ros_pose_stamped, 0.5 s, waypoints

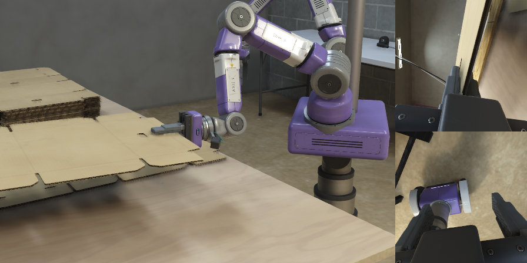R 380 -250 171, 0 0 -100, 0 -100 0, 94. L 456 527 185, 75 66 4, 3 2 -100, 8. Camera -25 1876 637, 25 -92 -30, -97 -26 -1
right_pose: {position: {x: 0.3800, y: -0.2501, z: 0.1707}, orientation: {x: -1.000, y: 0.000, z: 0.000, w: 0.000}}
right_gripper: {position: 0.0940}
left_pose: {position: {x: 0.4555, y: 0.5273, z: 0.1852}, orientation: {x: -0.632, y: 0.287, z: -0.299, w: 0.655}}
left_gripper: {position: 0.0083}

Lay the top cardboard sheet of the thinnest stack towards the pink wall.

right_pose: {position: {x: 0.3799, y: -0.2503, z: 0.1708}, orientation: {x: -1.000, y: 0.000, z: 0.000, w: 0.000}}
left_pose: {position: {x: 0.2587, y: 0.5424, z: 0.1573}, orientation: {x: -0.629, y: 0.284, z: -0.299, w: 0.659}}
left_gripper: {position: 0.0001}
